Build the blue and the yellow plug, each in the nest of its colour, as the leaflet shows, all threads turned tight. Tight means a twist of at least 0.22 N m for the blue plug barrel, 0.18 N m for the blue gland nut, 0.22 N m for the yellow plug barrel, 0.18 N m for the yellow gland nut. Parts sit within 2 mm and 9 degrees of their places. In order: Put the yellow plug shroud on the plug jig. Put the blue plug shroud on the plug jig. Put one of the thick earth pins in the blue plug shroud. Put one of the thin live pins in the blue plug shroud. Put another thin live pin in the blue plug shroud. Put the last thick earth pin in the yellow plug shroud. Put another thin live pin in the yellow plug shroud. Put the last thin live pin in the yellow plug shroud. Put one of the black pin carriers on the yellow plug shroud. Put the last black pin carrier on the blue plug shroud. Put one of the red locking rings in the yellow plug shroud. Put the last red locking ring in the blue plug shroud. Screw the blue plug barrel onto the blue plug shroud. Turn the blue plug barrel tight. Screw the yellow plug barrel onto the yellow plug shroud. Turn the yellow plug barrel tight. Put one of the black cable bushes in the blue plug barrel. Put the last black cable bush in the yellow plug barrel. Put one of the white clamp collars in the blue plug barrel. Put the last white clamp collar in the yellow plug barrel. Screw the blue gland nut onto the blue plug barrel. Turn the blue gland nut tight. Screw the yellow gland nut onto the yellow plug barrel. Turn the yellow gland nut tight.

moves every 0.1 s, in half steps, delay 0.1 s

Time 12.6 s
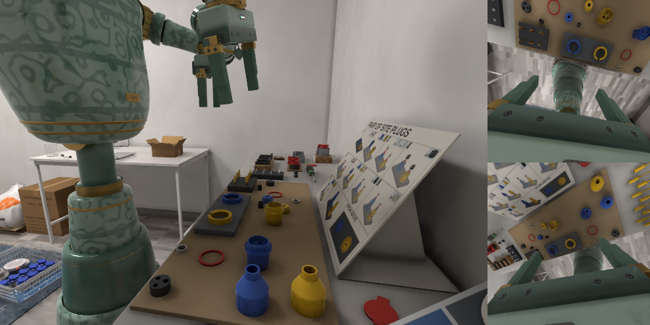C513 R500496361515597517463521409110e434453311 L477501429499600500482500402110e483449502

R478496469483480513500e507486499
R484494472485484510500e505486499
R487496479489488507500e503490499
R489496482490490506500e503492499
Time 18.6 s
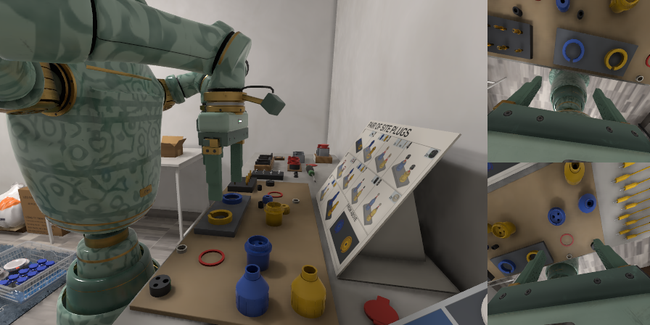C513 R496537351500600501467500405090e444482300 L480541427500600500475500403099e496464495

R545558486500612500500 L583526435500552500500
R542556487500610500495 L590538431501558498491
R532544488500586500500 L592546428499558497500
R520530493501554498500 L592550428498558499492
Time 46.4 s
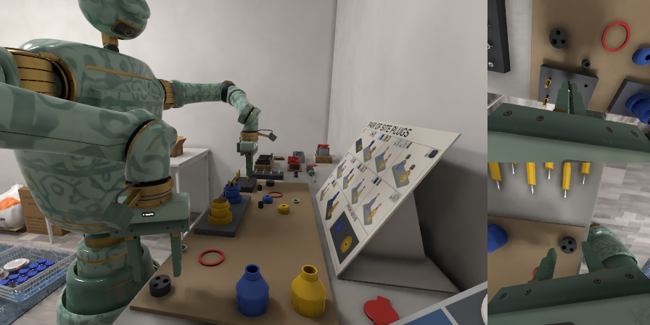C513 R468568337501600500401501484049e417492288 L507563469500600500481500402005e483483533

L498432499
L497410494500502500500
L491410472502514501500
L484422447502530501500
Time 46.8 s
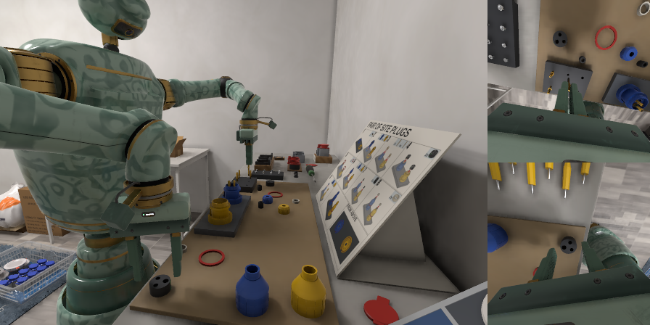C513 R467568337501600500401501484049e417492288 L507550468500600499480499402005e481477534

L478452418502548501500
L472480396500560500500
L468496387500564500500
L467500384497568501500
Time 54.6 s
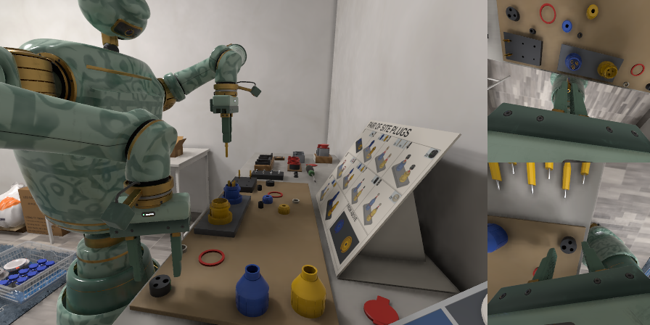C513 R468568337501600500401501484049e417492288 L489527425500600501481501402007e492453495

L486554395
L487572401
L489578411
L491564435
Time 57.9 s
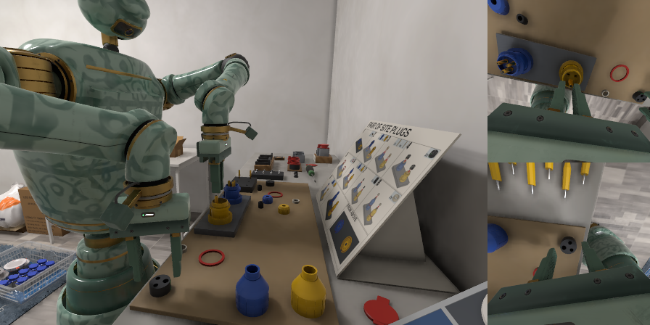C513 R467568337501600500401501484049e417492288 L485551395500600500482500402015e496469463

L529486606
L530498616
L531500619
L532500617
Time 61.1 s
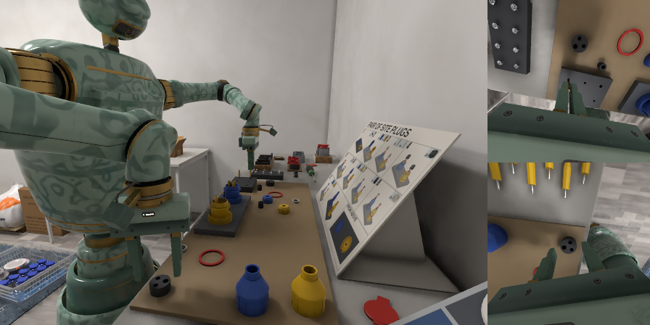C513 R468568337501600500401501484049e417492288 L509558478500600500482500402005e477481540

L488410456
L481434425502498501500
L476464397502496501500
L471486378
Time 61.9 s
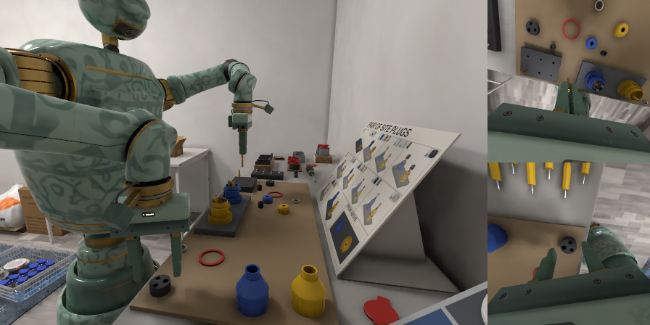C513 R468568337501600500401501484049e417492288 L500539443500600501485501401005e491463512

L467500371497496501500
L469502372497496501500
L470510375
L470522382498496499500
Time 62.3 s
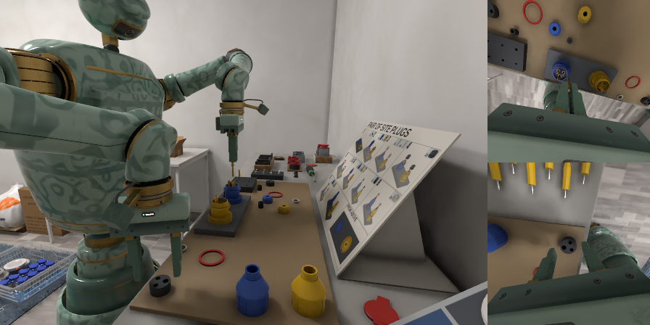C513 R468568337501600500401501484049e417492288 L493539415500600501488501401005e496460483

L478532409
L487536442
L493526471
hold
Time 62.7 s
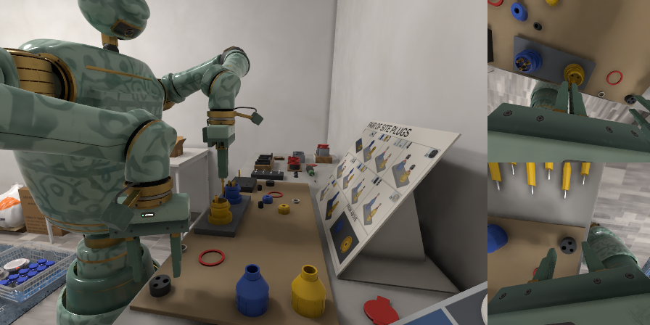C513 R467568337501600500401501484049e417492288 L488545395500600502490502401005e494465463

hold
hold
hold
L502508501
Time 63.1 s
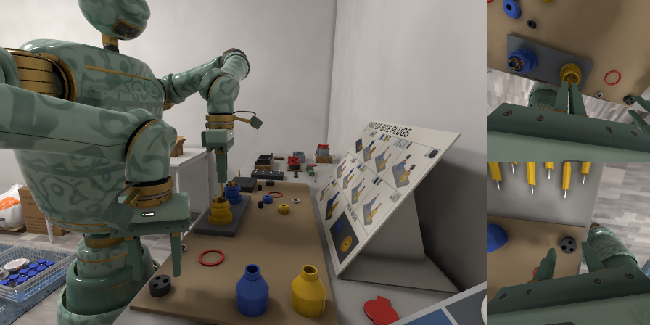C513 R467568337501600500401501484049e417492288 L488546394500600501490501401005e494466462

L502516501
L502518501
L500518500
L499524502
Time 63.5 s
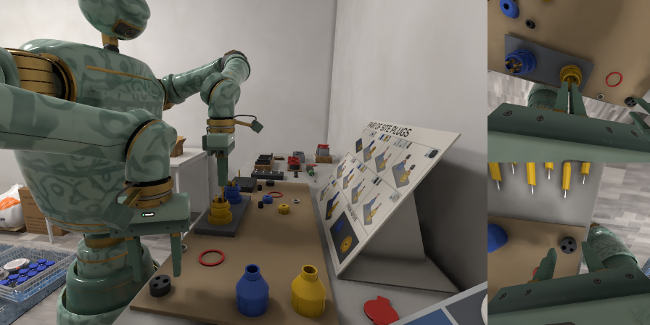C513 R467568337501600500401501484049e417492288 L489549394500600501490501401005e495467461

L499530502
L500530500498500499500
L500526500
L497516501
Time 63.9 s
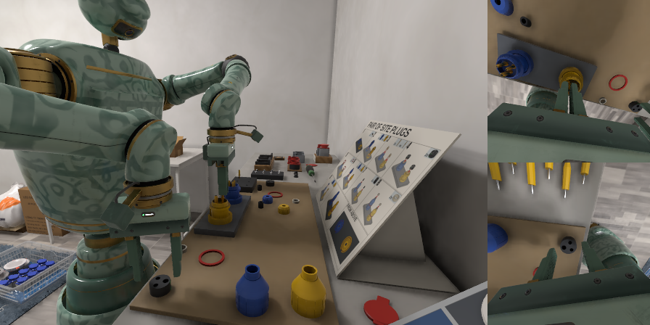C513 R467568337501600500401501484049e417492288 L489555394500600500490500401005e496471461

L497510501
L500504500
L500502500
hold
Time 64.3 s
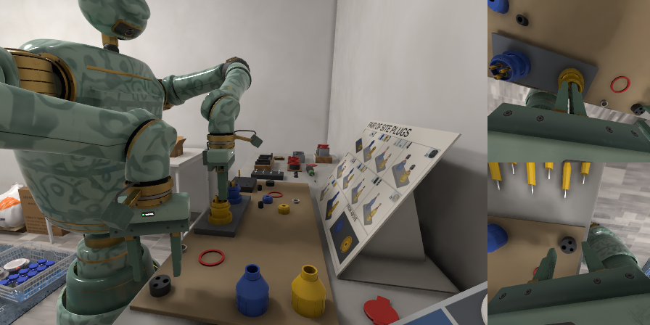C513 R467568337501600500401501484049e417492288 L488558394500600500490500401005e496473460

hold
L500502500500500500510
L500502500500500500509
hold
hold
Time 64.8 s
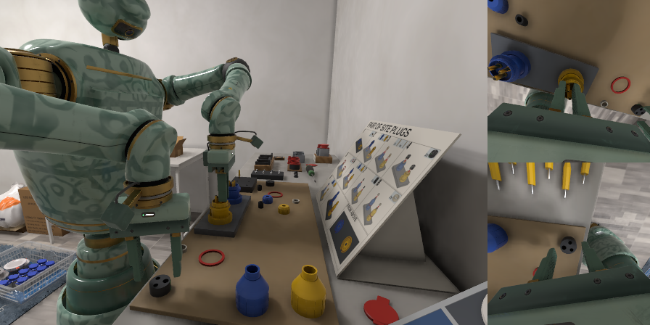C513 R468568337501600500401501484049e417492288 L489558394500600500490500401014e496473460

L498486503
L499462506
L501448526
L506448559
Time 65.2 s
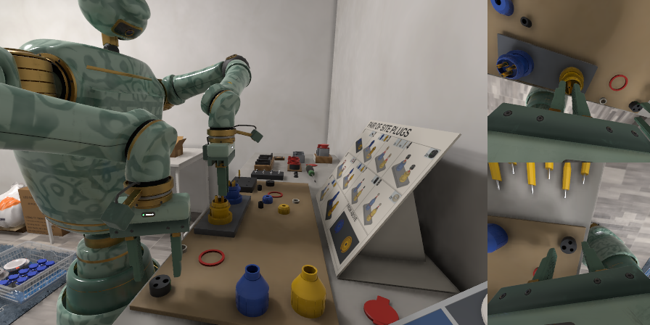C513 R468568337501600500401501484049e417492288 L488553395500600500490500401014e496471461

L509462593499502502500
L512482617501504503500
L513496631502504501500
L513500634503504499500
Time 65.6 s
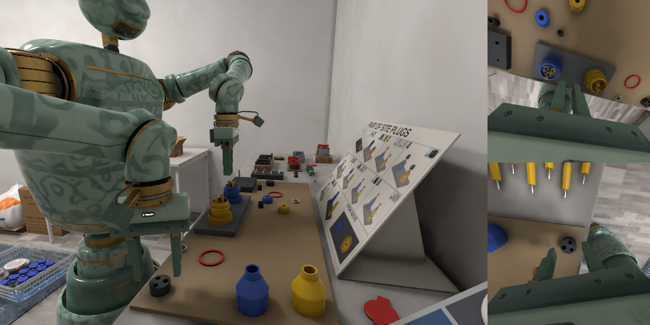C513 R468568337501600500401501484049e417492288 L491547416500600499488499401014e497464480

L512500633502504501503
L512502633502504501500
L512502636502504501500
L512502636502504501500
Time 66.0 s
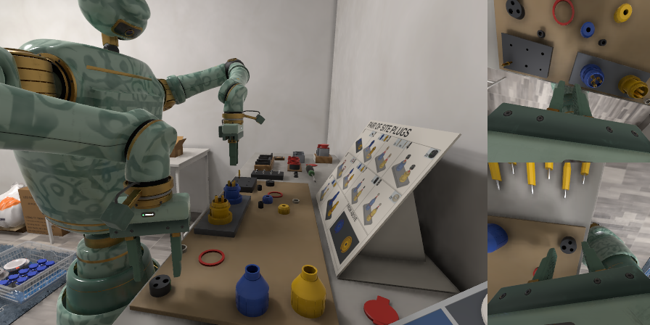C513 R468568337501600500401501484049e417492288 L494547445500600499485499401017e493464509

L513514631503504499500
L512538629503504499500
L510552612
L506554582502502501500e449562561
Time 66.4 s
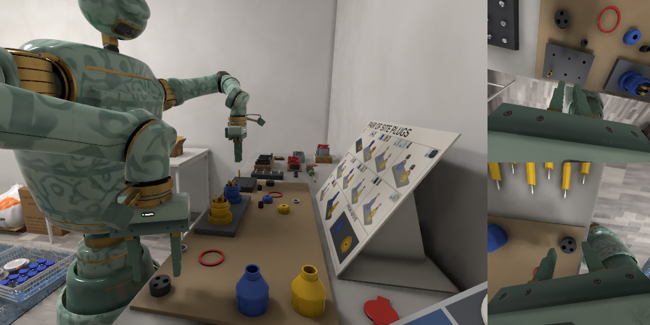C513 R467568337501600500401501484049e417492288 L497552472500600499483499402017e478472536

L504538546
L503518520
hold
hold
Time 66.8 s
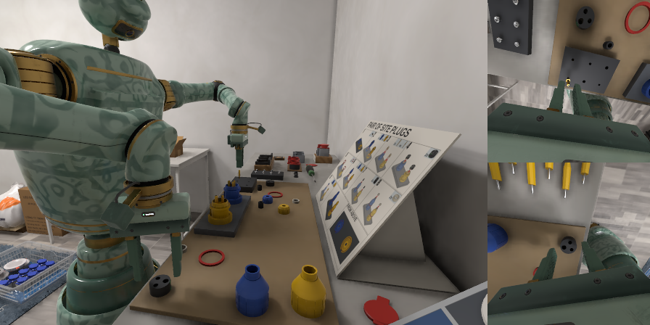C513 R467568337501600500401501484049e417492288 L498558481500600500482500402017e471481545

hold
L500516500
L500530500
L500528500
L500516500
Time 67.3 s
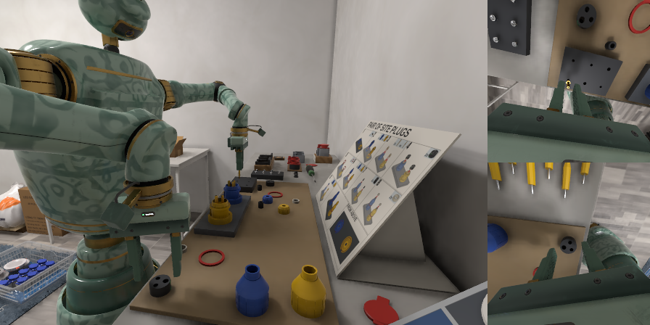C513 R467568337501600500401501484049e417492288 L498561481500600500482500402017e472482544

L497506501
L497500501500500500483
hold
hold
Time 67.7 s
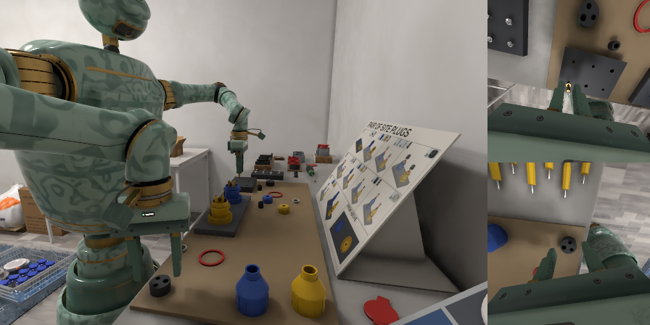C513 R467568337501600500401501484049e417492288 L498564481500600500482500402016e472483544

hold
L500496500
L500484500
L498468499
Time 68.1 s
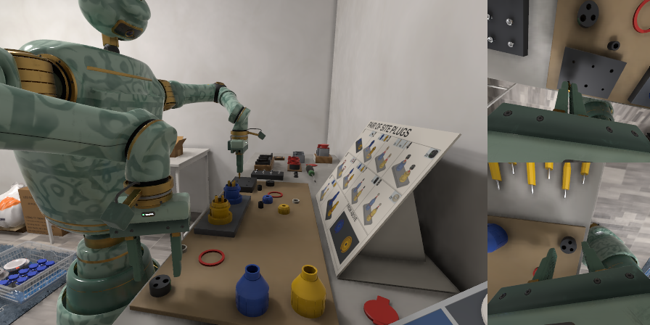C513 R467568337501600500401501484049e417492288 L498563481499600500482500402005e472483544

L498442496
L499420490500504500500
L495408468500510500500
L491406442502518501500
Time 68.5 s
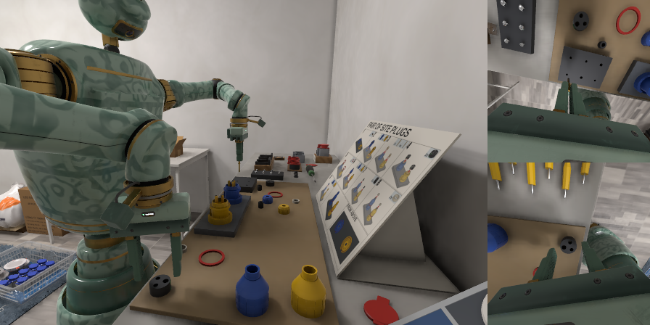C513 R467568337501600500401501484049e417492288 L498549479500600500480500402005e470479545

L491408419502526501500
L487414401500530500500
L485434393500532500500
L486458391499532502500
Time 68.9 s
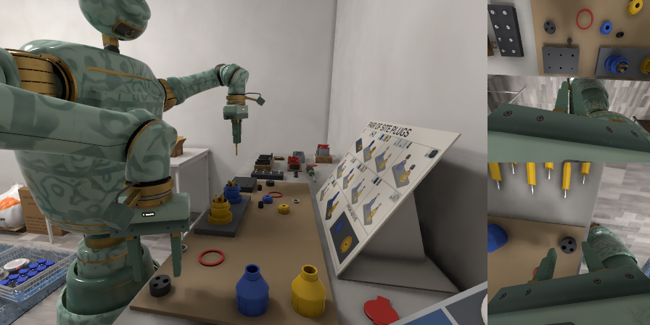C513 R468568337501600500401501484049e417492288 L495530461500600501461501408005e479465533

L489480390497532501500
L488494392498532499500
L488500392498534499500
L488500392497534501500
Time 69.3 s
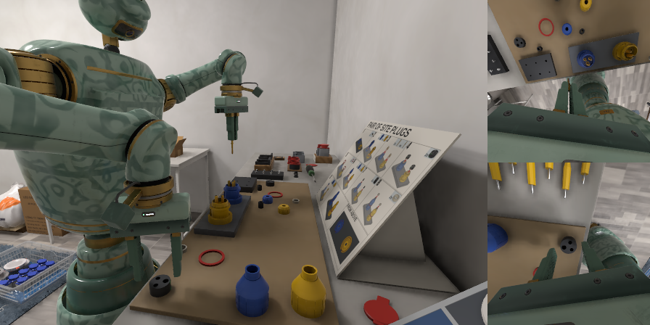C513 R468568337501600500401501484049e417492288 L493526437500600501440501420005e489458511

L487502389497534501500
L489502390498532499500
L489504390498532499500
L488510392497532501500
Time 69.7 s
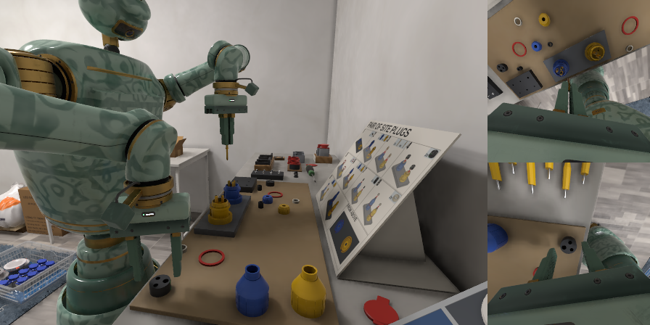C513 R468568337501600500401501484049e417492288 L490526414500600501422501437005e495458487

L489530397497532501500
L491554410498528499500
L494572434498520499500
L498580460498512499500
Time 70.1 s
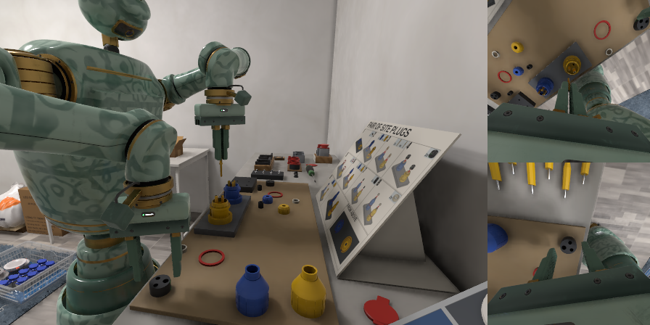C513 R467568337501600500401501484049e417492288 L487535393499600501411500455005e495465466

L501564482
L500542496
L500522500498500499500
hold
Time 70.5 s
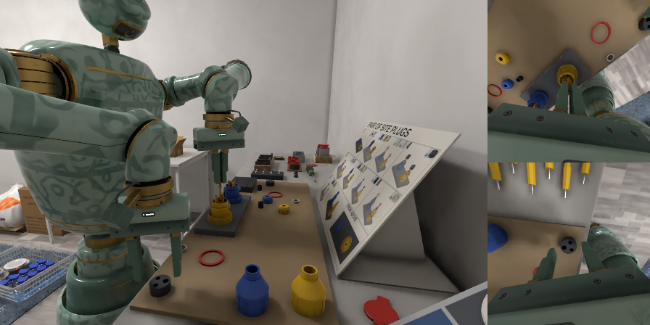C513 R468568337501600500401501484049e417492288 L487546389499600501409500459005e496474460

hold
hold
R500512500 L501506503
R501524503 L501512503
R501522503499498502500 L499516502
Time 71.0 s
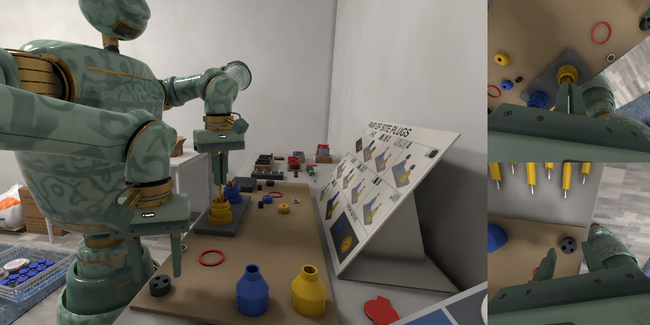C513 R468569337501600500401501484049e417492288 L487547389500600500409500459005e497475460

R500514500 L500518500
R498506499500500500500 L500524500
L500530500
L499530502
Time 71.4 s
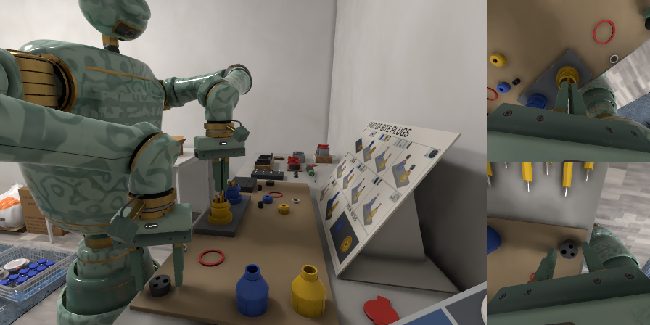C513 R468572337500600500401500483049e419494289 L487551389500600500409500459005e497478460

L499526502
L499518502
L500510500
hold
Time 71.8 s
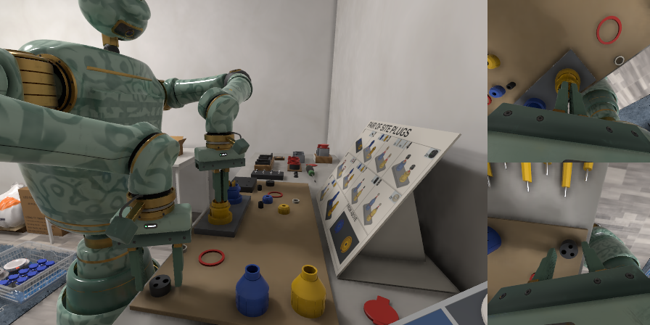C513 R468572337500600500401500483049e419494289 L487557390500600500409500459005e497482459

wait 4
L499498502
hold
hold
R499498502500500500460 L500498500500500500510
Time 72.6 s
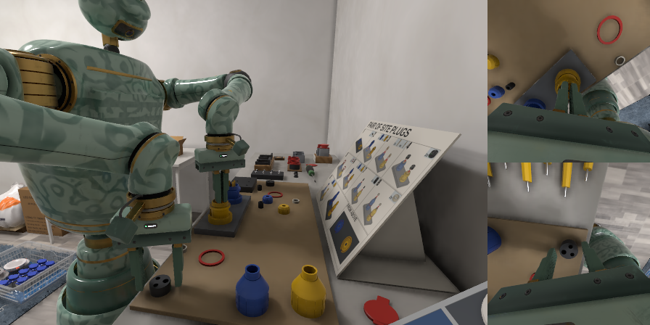C513 R468572337500600500401500483049e419494289 L487558390500600500409500459005e497482459

R499498502500500500460 L500498500500500500509
R500500500500500500467
R500500500 L497500501
L497498501
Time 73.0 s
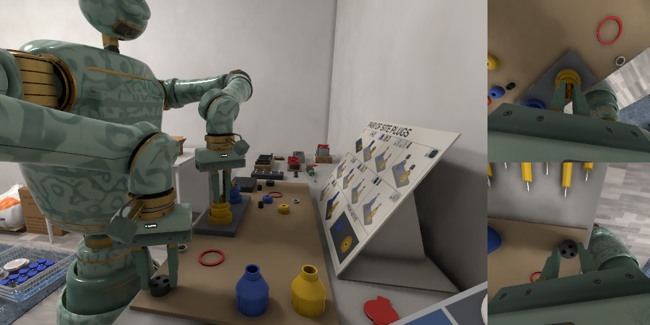C513 R468572337500600500401500483032e419494289 L487558390500600500409500459014e497482459

L499482502
R501498503500498500500 L501466503
R502486513500482500500 L507464516
R507472527500462500500 L515470534500498500506
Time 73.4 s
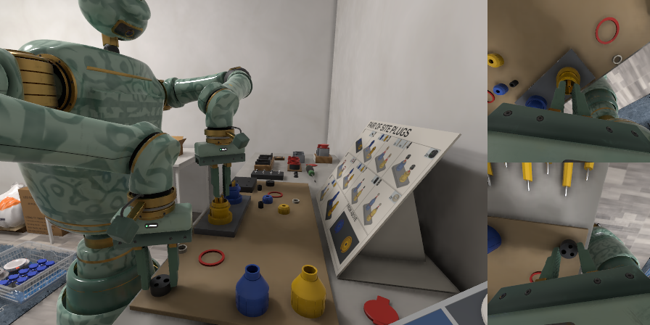C513 R468572337500600500402500481032e419494289 L487553390500600500409500459014e497480460

R515454550500432500500 L528482564500496500500
R523440568500406500500 L538494586500496500507
R525434577500392500500 L545500599500494500500
R525436577500388500500 L547500603500494500504
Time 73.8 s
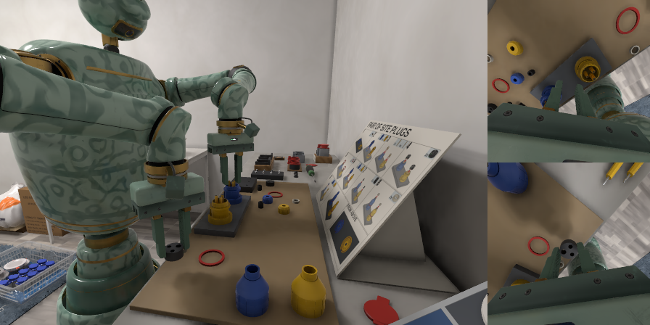C513 R472561349500600500427500431032e427491291 L494550405500600500410500456025e500477473

R527438578500386500500 L549500604500494500500
R526442579500386500500 L548500606502494501505
R526460579500386500500 L546500605502494501500
R526480579500386500500 L547498603503494499505
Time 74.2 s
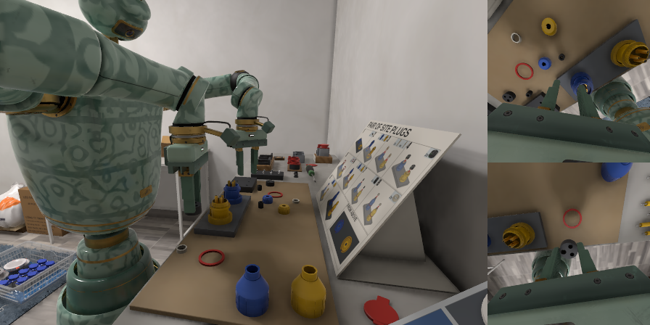C513 R477549366500600500505500400032e444486299 L505550428500600499412499452034e500477496

R524494578500388500500 L547500603501494498500
R525500577500388500500 L547502603500494500505
R525504577500390500500 L547516603502492501500
R525506574500396500500 L547534603502492501504
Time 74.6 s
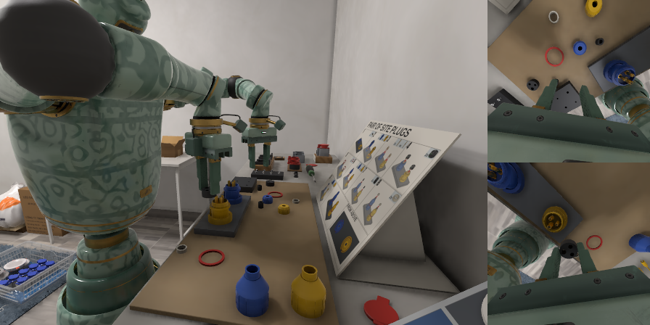C513 R483548383500600500578500438032e459488312 L516551450500600499415499448044e494479516

R518512554501420498500 L546560597501494498500
R511516534501448498500 L541576590501496498500
R504510516501474498500 L529564567501496498500
L518542540
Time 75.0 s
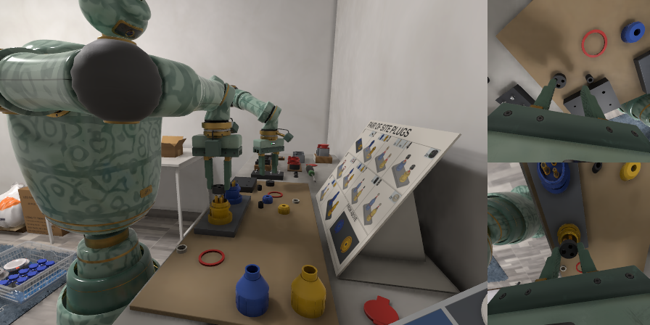C513 R487550394500600500599500485032e467494323 L525564470500600500417499445048e487488528

L508518518
hold
hold
hold
hold
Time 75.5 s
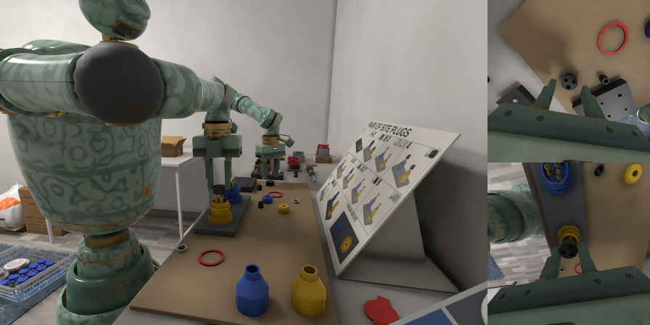C513 R487550394500600501599500487032e467495324 L527568474500600500417500444048e486491531

hold
L499500497
hold
hold
L498498499
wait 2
R499506497 L500512500
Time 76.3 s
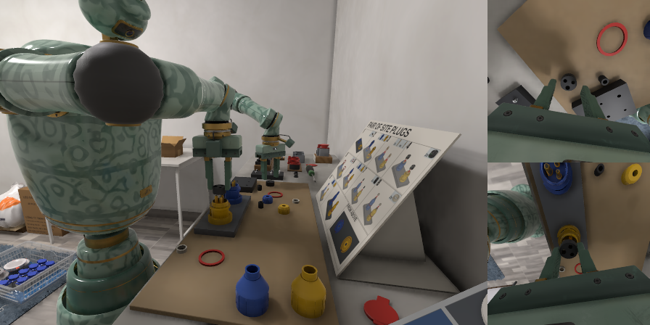C513 R487550394500600501599500487032e467495324 L527568474500600500417500444048e486491530

R500512496501500503500 L498524499
R499514497 L498524499
R498512499500498500500 L500514500
R498516499 L499506502
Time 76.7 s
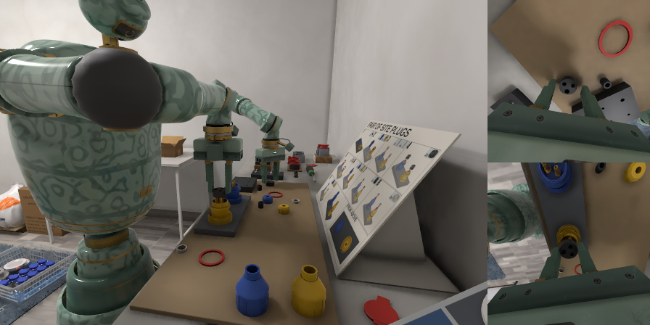C513 R487552393499600501599501487032e466496323 L527572473500600500417500444048e486493530

R500522500
R500520500e496522502
R499514502
R497506501
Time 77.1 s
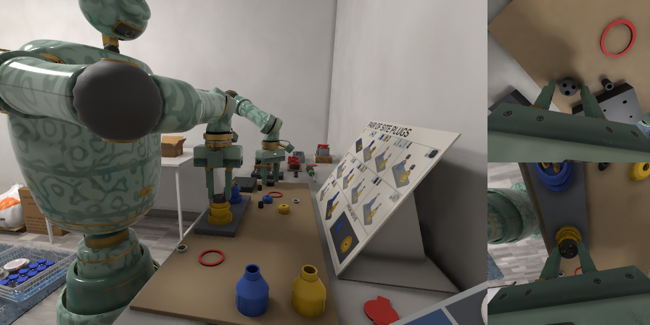C513 R487557393499600501599501487032e466500323 L527573474500600500417500444048e486493530

hold
hold
hold
hold
R500500500500500500511 L498498499500500500460
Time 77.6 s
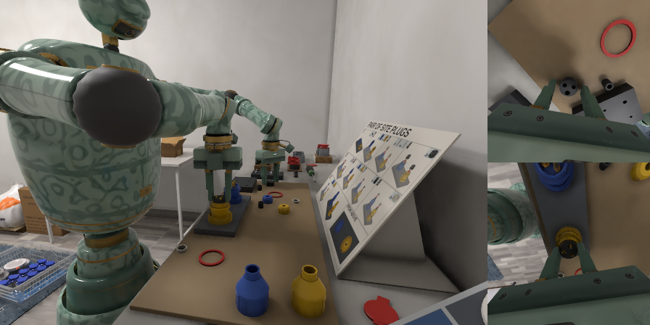C513 R487557393500600501599500487032e466501323 L527573474500600500417500444048e486493529

L498498499499500502460
L500498500500500500463
hold
R498488499500502500500 L494492494500498500500
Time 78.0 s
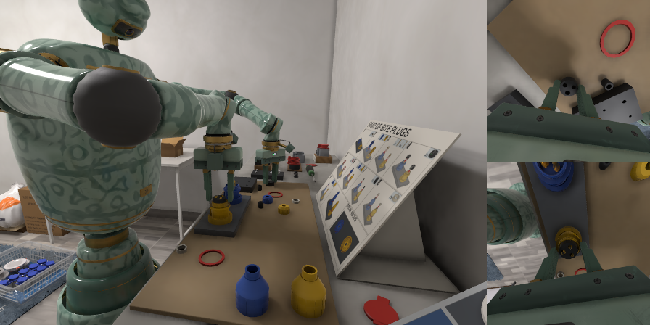C513 R487558393500600501599500487043e466501323 L527573473500600500417500444032e486493529

R498468496500504500500 L487478483500492500500
R499452486500520500504 L476456466500484500500
R498446467500544500500 L460432445501476503500
R497458445500570500510 L449418427501468503500
